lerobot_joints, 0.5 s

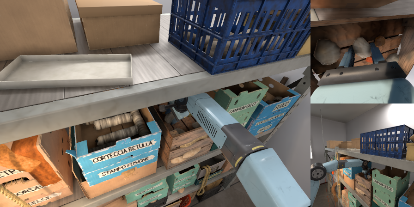R joints -30 15 10 81 3 62 77, 696 446 1269, 25 32 -92, 57 72 40, 49. Camera 143 339 1836, 71 25 -66, 37 -93 4
{"j1.pos": -30.3, "j2.pos": 14.7, "j3.pos": 10.0, "j4.pos": 80.6, "j5.pos": 2.8, "j6.pos": 61.9, "j7.pos": 76.8, "grip.pos": 52}

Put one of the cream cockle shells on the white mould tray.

{"j1.pos": -29.0, "j2.pos": 12.2, "j3.pos": 10.5, "j4.pos": 85.6, "j5.pos": 6.0, "j6.pos": 52.2, "j7.pos": 74.4, "grip.pos": 49}
